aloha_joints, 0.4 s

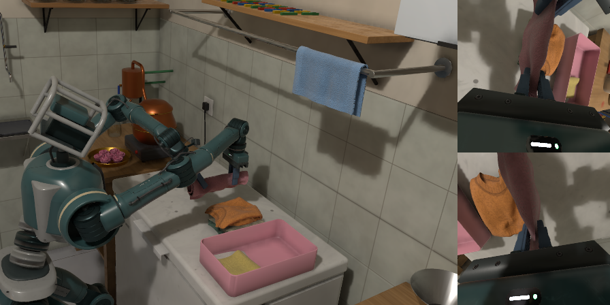R joints 110 1 -99 25 -73 106 -154, 611 -118 148, -2 0 -100, 4 100 -1, 16. L joints 125 7 -103 92 -84 57 94, 482 -114 153, 49 -35 -80, -1 -92 39, 16. Torso joints 247. Base. Camera -283 -1428 927, 51 77 -39, 85 -52 8
[2.190, 0.124, -1.798, 1.607, -1.461, 0.995, 1.642, 0.14, 1.920, 0.022, -1.734, 0.429, -1.279, 1.842, -2.689, 0.14, 0.247, 0.000, 0.000, 0.000]

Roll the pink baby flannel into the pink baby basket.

[2.190, 0.124, -1.797, 1.607, -1.460, 0.995, 1.643, 0.13, 1.920, 0.022, -1.734, 0.430, -1.280, 1.841, -2.691, 0.13, 0.247, 0.000, -0.008, 0.000]
